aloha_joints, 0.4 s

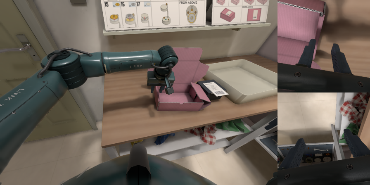R joints 119 112 -102 136 -99 108 -91, 246 -462 147, 7 -19 -98, 92 38 -1, 79. L joints 92 -3 -92 74 -104 86 -103, 505 -92 117, 29 1 -96, 1 100 2, 33. Torso joints 295. Base. Head 0 43. Camera 112 0 468, 73 0 -68, 0 -100 0
[1.611, -0.049, -1.602, 1.297, -1.813, 1.499, -1.792, 0.30, 2.072, 1.961, -1.783, 2.367, -1.736, 1.892, -1.596, 0.72, 0.295, 0.000, 0.000, 0.000, -0.002, 0.750]

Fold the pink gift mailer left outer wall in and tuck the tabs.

[1.557, -0.105, -1.735, 1.227, -2.049, 1.326, -1.711, 0.28, 2.072, 1.963, -1.783, 2.367, -1.736, 1.892, -1.598, 0.72, 0.295, 0.000, 0.000, 0.000, -0.002, 0.750]
